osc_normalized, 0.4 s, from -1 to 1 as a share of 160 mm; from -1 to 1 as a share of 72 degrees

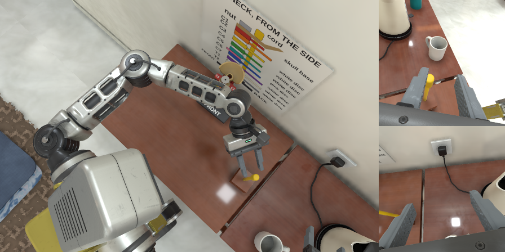R 451 -415 356, 65 20 -73, 30 -96 0, 80. L 435 -161 313, -25 -77 -59, -95 31 0, 40. Base. Camera 253 -97 1117, 14 18 -97, 79 -61 0

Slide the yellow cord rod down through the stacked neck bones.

[0.000, 0.000, 0.000, 0.000, 0.000, 0.000, -0.45, 0.040, -0.140, -0.036, -0.099, 0.019, 0.187, 0.28, 0.000, 0.000, 0.000]
